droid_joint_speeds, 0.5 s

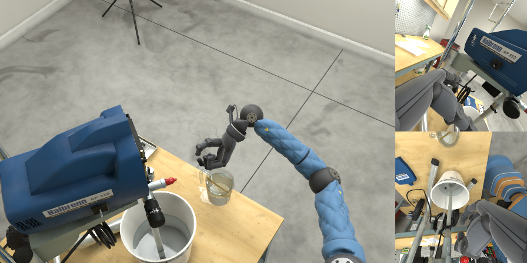R joints 69 60 -33 75 -66 88 -25, 605 -371 552, 62 78 -5, -34 22 -92, 5, tips 17 31 108, 25 61 109, 6 44 75, -13 40 67. L joints 43 4 -18 137 17 -98 90, 511 58 578, 39 -84 -39, -90 -44 5, 96, tips 17 13 122, 29 -106 123, 6 -107 125, -18 -107 121. Torso joints 322. Camera 151 213 1649, 37 -49 -79, -82 -57 -3

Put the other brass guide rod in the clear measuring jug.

[0.22, -0.14, 0.04, -0.06, 0.34, 0.10, 0.74, 0.95, 0.000, 0.000, 0.000, 0.000, 0.000, 0.000, 0.000, 0.000, 0.000, 0.000, 0.000, 0.000, 0.00, 0.00, 0.00, 0.00, 0.00, 0.00, 0.00, 0.00, 0.000, 0.000, 0.000, 0.000, 0.000, 0.000, 0.000, 0.000, 0.000, 0.000, 0.000, 0.000, 0.000]
